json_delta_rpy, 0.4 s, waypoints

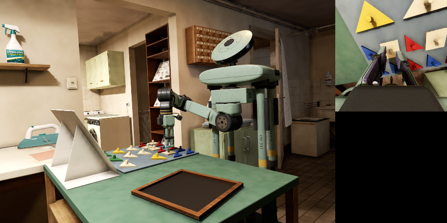R 497 -216 61, 0 0 -100, -50 -87 0, 24. Base. Camera 1391 474 294, -79 -61 -6, -60 80 -5

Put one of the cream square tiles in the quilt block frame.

{"arm": {"position": {"x": 0.4, "y": 0.4, "z": -23.7}, "rotation": {"roll": 0.0, "pitch": 0.0, "yaw": -0.3}}, "base": {"forward": -0.2, "left": -0.2, "turn_left": 0.0}}
